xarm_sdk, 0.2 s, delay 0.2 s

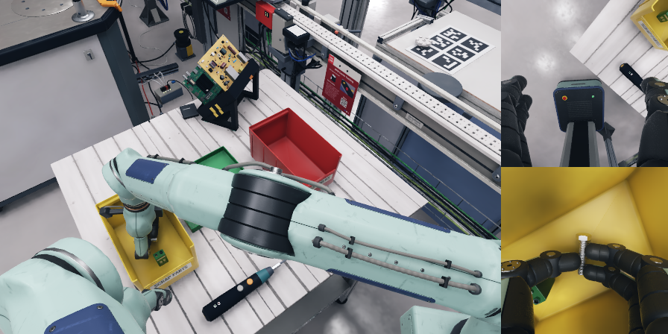R 774 -371 773, 11 3 -99, 24 -97 0, 2, tips 0 -16 159, 15 9 160, -15 9 160. L 609 -81 1011, 0 0 -100, 0 -100 0, 152, tips 0 92 177, 15 -91 178, -15 -91 178. Camera 425 -17 1592, 12 -61 -79, -98 -18 -2
right.set_servo_cartesian([774.0, -371.1, 772.7, 180.0, -6.8, 14.1])
right.set_gripper_position(12)
right.move_thumb(0.0, -15.8, 159.1)
right.move_index(15.2, 9.1, 160.2)
right.move_middle(-15.2, 8.9, 160.3)
left.set_servo_cartesian([608.8, -81.2, 1010.6, -180.0, 0.0, 0.0])
left.set_gripper_position(850)
left.move_thumb(0.0, 92.1, 176.5)
left.move_index(15.2, -90.6, 178.0)
left.move_middle(-15.2, -90.6, 178.0)

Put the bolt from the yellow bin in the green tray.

right.set_servo_cartesian([773.0, -373.7, 847.5, 180.0, -6.7, 14.1])
right.set_gripper_position(0)
right.move_thumb(0.0, -8.8, 155.3)
right.move_index(15.2, 3.0, 157.5)
right.move_middle(-15.2, 2.7, 157.7)
left.set_servo_cartesian([608.5, -81.2, 1010.9, -180.0, 0.0, 0.0])
